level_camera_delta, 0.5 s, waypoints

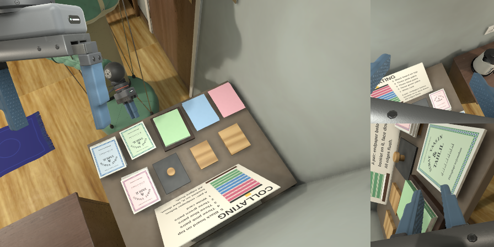R -214 978 433, 38 53 -76, -67 72 17, 24. L -153 268 114, 11 69 -72, -98 21 6, 110. Base. Camera 1859, 2 93 38, 100 -2 0

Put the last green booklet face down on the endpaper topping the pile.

R471525488521530450500 L500500499 B500500500
